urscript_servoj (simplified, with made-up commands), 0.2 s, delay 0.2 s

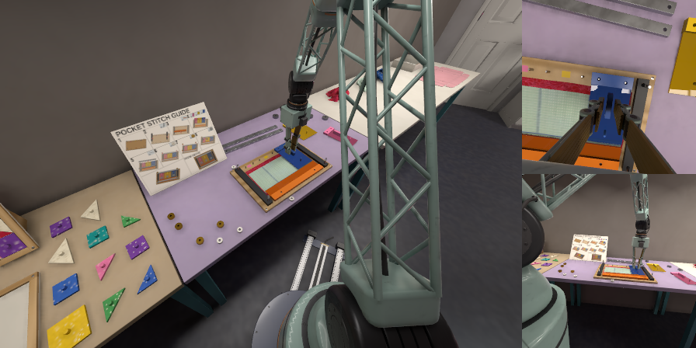R joints 10 42 105 0 34 -35, 779 -139 52, -1 0 -100, 42 -91 0, 26. Torso joints 37. Base. Head -13 48. Camera 57 192 705, 66 -15 -74, -23 -97 0
servoj([0.1828, 0.7322, 1.8255, -0.0018, 0.5930, -0.6145])
rq_move(217)
set_torso([0.037])
set_base([0.000, 0.000, 0.0000])
set_head([-0.2302, 0.8318])

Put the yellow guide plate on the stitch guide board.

servoj([0.1877, 0.6959, 1.7852, -0.0009, 0.6694, -0.6200])
